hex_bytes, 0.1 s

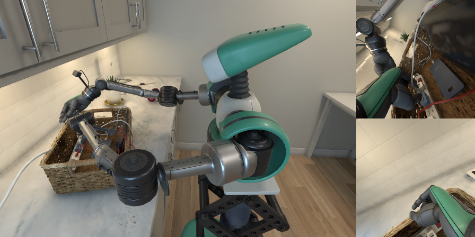R -492 408 755, -25 54 -81, -84 30 46, 0, tips 15 37 124, 16 56 126, 6 44 74, -10 40 66, -22 39 59. L -395 476 702, -44 89 13, 8 19 -98, 2, tips 16 -35 124, 16 -59 125, 7 -45 62, -10 -43 56, -22 -42 51. Base. Camera 1494, 0 47 88, 100 -1 0

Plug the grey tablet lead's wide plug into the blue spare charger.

800800800800800800FFF8008008008008008008008008008008008008008008008018058037EF7AF800FFF800800800800800800800800800800800800800800800800800800
